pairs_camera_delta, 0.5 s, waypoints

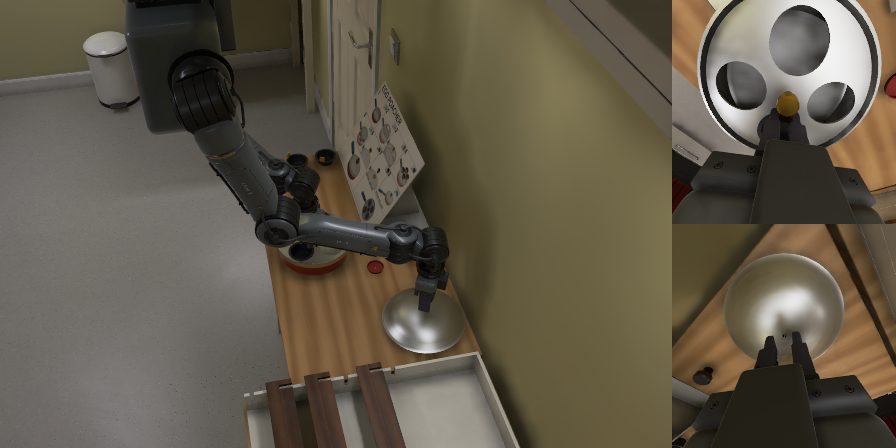R 228 198 1727, 1 71 70, -31 67 -67, 24. L -80 46 1900, 1 71 70, 83 38 -40, 15. Base. Camera 1428, -1 -72 -70

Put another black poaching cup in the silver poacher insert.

R: position x=+0 y=+0 z=+0 | L: position x=+0 y=-5 z=-5 rotation rx=+0.0 ry=+0.0 rz=+0.0 grip=+11 | base forward=+0 left=+0 turn_left=+0.0
